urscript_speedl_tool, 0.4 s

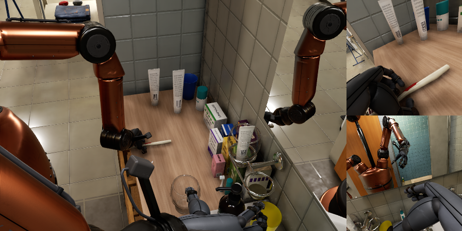R 77 393 275, 24 49 84, 96 1 -29, 81, tips 13 -10 103, 18 89 104, 3 90 105, -11 90 102. L -90 861 838, 47 88 9, 20 0 -98, 16, tips 14 -19 90, 14 -60 91, 5 -36 62, -8 -34 55. Camera 860, 1 65 76, 100 -1 0

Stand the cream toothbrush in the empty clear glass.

speedl(in_tool([0.000, 0.000, 0.000, 0.00, 0.00, 0.00]), a=5) # right
rq_move(0) # right
set_thumb([0.000, 0.000, 0.000]) # right
set_index([0.000, 0.000, 0.000]) # right
set_middle([0.000, 0.000, 0.000]) # right
set_ring([0.000, 0.000, 0.000]) # right
speedl(in_tool([-0.006, 0.000, 0.007, 0.00, 0.00, 0.00]), a=5) # left
rq_move(222) # left
set_thumb([0.001, -0.010, 0.001]) # left
set_index([0.002, 0.008, 0.001]) # left
set_middle([0.000, 0.000, 0.000]) # left
set_ring([0.000, 0.000, 0.000]) # left
